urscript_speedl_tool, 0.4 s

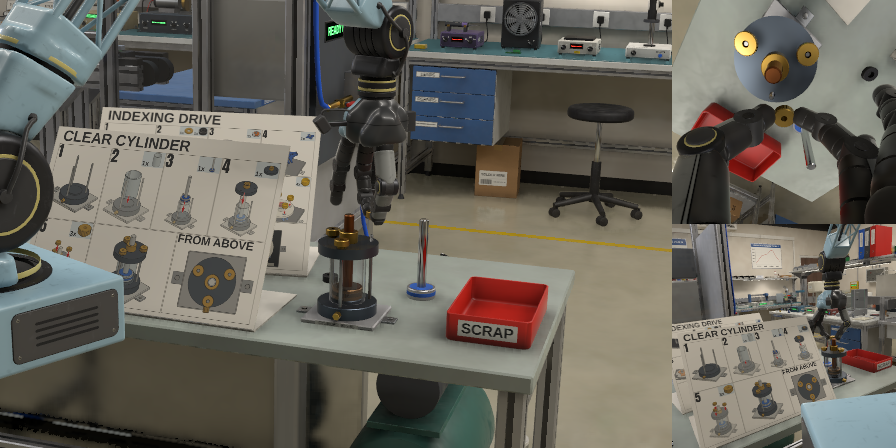R 69 427 1728, 0 100 0, -31 0 95, 16, tips 0 -21 176, 30 96 176, 0 19 178, -30 96 176. Camera 602, 1 26 97, 100 -2 0

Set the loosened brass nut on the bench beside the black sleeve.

speedl(in_tool([-0.042, 0.127, 0.048, 0.00, 0.00, 0.70]), a=5)
rq_move(252)
set_thumb([0.000, 0.000, 0.000])
set_index([0.000, -0.004, 0.003])
set_middle([0.000, 0.000, 0.000])
set_ring([0.000, -0.004, 0.003])
